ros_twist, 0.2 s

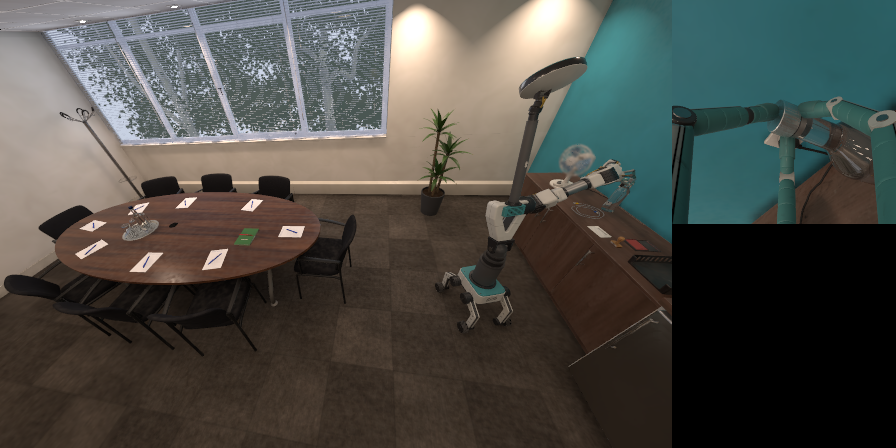R 223 -1113 295, -6 -96 -28, 2 28 -96, 23, tips 0 -11 196, 14 13 200, -18 14 199. Base. Camera -984 1203 1298, 77 -5 -63, -13 -99 -9

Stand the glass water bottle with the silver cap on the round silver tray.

twist: {linear: {x: 0.011, y: 0.092, z: 0.168}, angular: {x: -0.01, y: 0.00, z: 0.08}}
gripper: {position: 0.046}
thumb: {thumb_x: 0.000, thumb_y: -0.016, thumb_z: 0.010}
index: {index_x: 0.001, index_y: -0.011, index_z: -0.004}
middle: {middle_x: -0.003, middle_y: -0.007, middle_z: 0.001}
cmd_vel: {linear: {x: 0.000, y: 0.000}, angular: {z: 0.00}}
